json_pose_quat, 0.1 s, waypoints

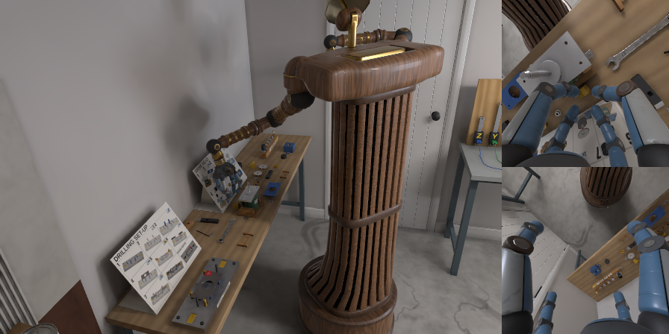R 498 -232 531, 0 0 -100, 71 71 -1, 195, tips 0 -110 179, 109 0 179, 0 109 179, -109 0 179. L 357 538 129, -19 -18 -96, -79 61 4, 40, tips 0 30 178, 30 0 178, 0 -29 178, -29 0 179. Base. Camera -1329 1136 1195, 82 -35 -46, -43 -90 -8
{"right": {"position": [0.498, -0.232, 0.531], "rotation": [0.001, -0.383, -0.924, 0.002], "gripper": 0.195, "thumb": [0.000, -0.110, 0.179], "index": [0.109, 0.000, 0.179], "middle": [0.000, 0.109, 0.179], "ring": [-0.109, 0.000, 0.179]}, "left": {"position": [0.357, 0.538, 0.129], "rotation": [0.129, 0.437, -0.889, 0.040], "gripper": 0.040, "thumb": [0.000, 0.030, 0.178], "index": [0.030, 0.000, 0.178], "middle": [0.000, -0.029, 0.178], "ring": [-0.029, 0.000, 0.179]}, "base": [0.000, 0.000, 0.000]}

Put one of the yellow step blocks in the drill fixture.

{"right": {"rotation": [0.001, -0.378, -0.926, 0.003]}, "left": {"position": [0.368, 0.523, 0.120], "rotation": [0.130, 0.419, -0.897, 0.047], "gripper": 0.041, "thumb": [0.000, 0.031, 0.178], "index": [0.031, 0.000, 0.179], "middle": [0.000, -0.030, 0.179], "ring": [-0.030, 0.000, 0.179]}}
